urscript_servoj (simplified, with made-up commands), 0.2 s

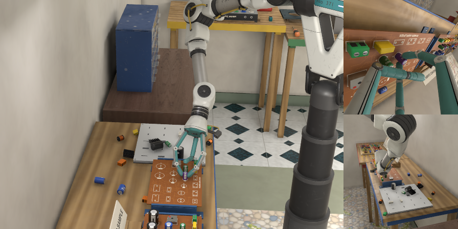R joints 9 70 -70 110 -43 -19 97, 431 -222 44, 64 38 -67, 58 33 75, 33, tips 0 46 164, 11 4 198, -11 3 198. Torso joints 524. Base. Camera 1498 843 1033, -61 -65 -45, -74 67 2
servoj([0.1529, 1.2219, -1.2302, 1.9150, -0.7493, -0.3313, 1.6988])
rq_move(207)
set_thumb([0.000, 0.046, 0.164])
set_index([0.011, 0.004, 0.198])
set_middle([-0.011, 0.003, 0.198])
set_torso([0.524])
set_base([0.000, 0.000, 0.0000])

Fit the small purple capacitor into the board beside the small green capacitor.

servoj([0.1780, 1.2309, -1.2540, 1.9351, -0.7071, -0.3438, 1.6675])
rq_move(210)
set_thumb([0.000, 0.045, 0.164])
set_index([-0.009, -0.004, 0.190])
set_middle([0.009, -0.004, 0.190])
